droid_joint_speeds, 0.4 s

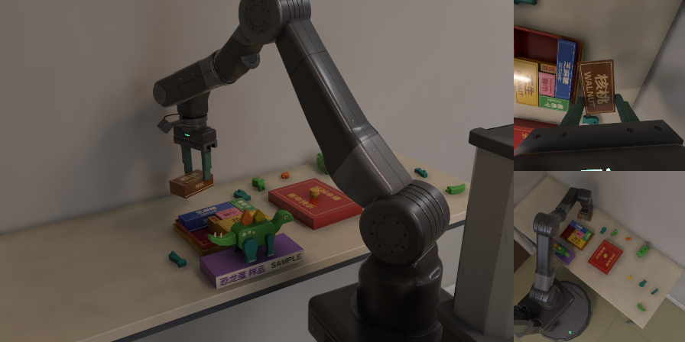R joints -24 47 66 0 67 90, 629 185 959, 0 0 -100, 91 42 0, 57. Torso joints 460. Base. Camera -535 548 1457, 84 -38 -38, -42 -91 -2

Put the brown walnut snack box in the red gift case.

[-0.10, -0.15, 0.26, 0.01, -0.10, -0.59, 0.53, 0.000, 0.000, 0.000, 0.000]
